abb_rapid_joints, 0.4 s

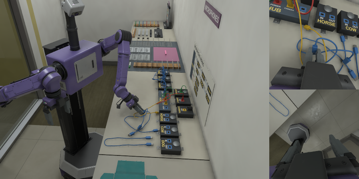R joints 80 98 128 120 -14 -148 86, 346 -429 290, 0 0 -100, 0 -100 0, 94. L joints 127 -11 33 109 -89 -59 164, 511 70 49, 61 27 -75, 47 -88 6, 15. Torso joints 726. Base. Camera 1071 -911 951, -44 71 -54, 85 53 0
T_ROB_R: MoveAbsJ [79.8,97.5,127.5,119.9,-14.1,-148.2,86.2], vmax, fine, tool0;
T_ROB_R: g_MoveTo 94.0;
T_ROB_L: MoveAbsJ [127.0,-10.8,33.2,108.8,-88.6,-59.5,164.2], vmax, fine, tool0;
T_ROB_L: g_MoveTo 14.6;
Set_torso [725.8];
Set_base [0.0,0.0,0.0];

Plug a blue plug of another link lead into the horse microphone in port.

T_ROB_R: MoveAbsJ [79.9,97.6,127.4,120.0,-14.2,-147.9,86.1], vmax, fine, tool0;
T_ROB_L: MoveAbsJ [133.5,-5.7,35.2,111.9,-84.5,-59.5,157.5], vmax, fine, tool0;
T_ROB_L: g_MoveTo 0.3;
